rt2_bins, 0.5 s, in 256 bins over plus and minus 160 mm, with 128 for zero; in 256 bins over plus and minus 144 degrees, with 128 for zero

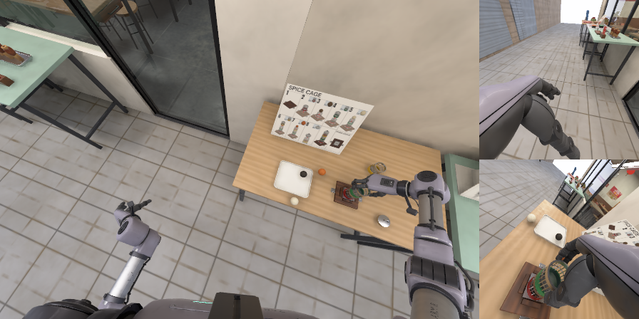R 409 -554 131, 1 0 -100, 42 91 0, 63, tips 15 8 125, 24 86 125, 5 86 125, -11 40 66, -27 38 59. L 258 476 139, 57 6 -82, 24 -97 10, 96, tips 15 12 123, 26 -105 124, 5 -106 125, -16 -106 122, -40 -102 103. Base. Camera 216 5 903, 36 3 -93, 9 -100 0

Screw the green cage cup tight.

0 128 128 128 128 128 128 120 128 132 128 127 121 128 128 122 128 128 128 128 128 128 128 128 128 128 128 128 128 0 128 128 128 128 128 128 128 128 128 128 128 128 128 128 128 128 128 128
